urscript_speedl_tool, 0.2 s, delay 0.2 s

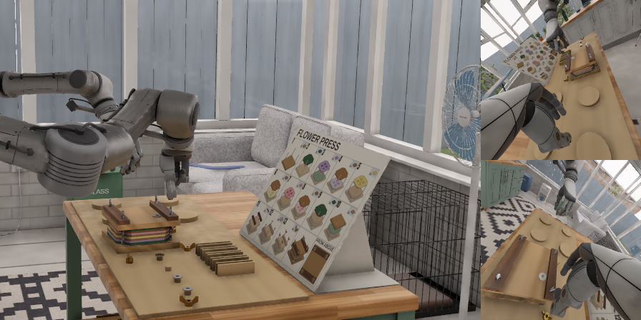R -145 401 1639, 0 100 -2, -8 2 100, 15, tips 16 29 122, 17 74 124, 7 47 80, -11 44 71. L -311 405 1958, 0 100 0, -78 0 63, 34, tips 14 -26 134, 25 -75 135, 6 -76 135, -11 -76 131. Base. Camera 526, 1 19 98, 100 -3 0

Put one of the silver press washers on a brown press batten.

speedl(in_tool([0.052, 0.038, 0.022, -0.11, -0.01, -0.60]), a=5) # right
rq_move(219) # right
set_thumb([0.000, 0.000, 0.000]) # right
set_index([0.000, 0.000, 0.000]) # right
set_middle([0.000, 0.000, 0.000]) # right
set_ring([0.000, 0.000, 0.000]) # right
speedl(in_tool([0.000, 0.000, 0.000, 0.00, 0.00, 0.00]), a=5) # left
rq_move(172) # left
set_thumb([0.000, 0.000, 0.000]) # left
set_index([0.000, 0.000, 0.000]) # left
set_middle([0.000, 0.000, 0.000]) # left
set_ring([0.000, 0.000, 0.000]) # left
set_base([0.000, 0.000, 0.00])
